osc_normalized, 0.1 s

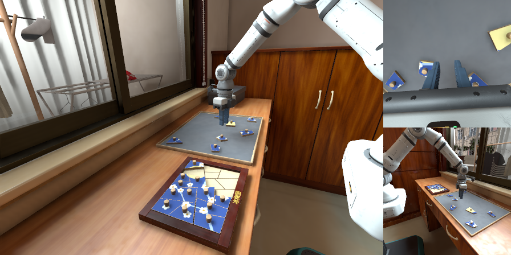R 619 -118 69, -1 1 -100, -17 -99 -1, 26. Camera 289 633 369, 53 -76 -37, -83 -56 -3

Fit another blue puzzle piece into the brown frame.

[0.022, -0.163, -0.001, 0.005, -0.002, -0.171, 0.52]
